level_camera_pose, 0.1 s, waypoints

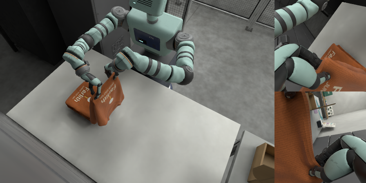R -176 741 437, -1 84 -54, 89 -23 -39, 2, tips 12 26 105, 18 40 105, 4 40 107. L -108 740 543, -1 99 -14, 85 -6 -52, 2, tips 15 -33 103, 19 -48 106, 8 -47 105. Base. Camera 1028, 2 85 53, 100 -2 0
R456685359499584446589477461002t500500500i500500500m500500500 L473685386499599486585494448002t500500500i500500500m500500500 B500500500

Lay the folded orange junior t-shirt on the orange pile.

R455685358499584446589476461001t506540478i496474484m501484490 L472685385498599485586494449000t503467481i497526486m496512493 B500499500
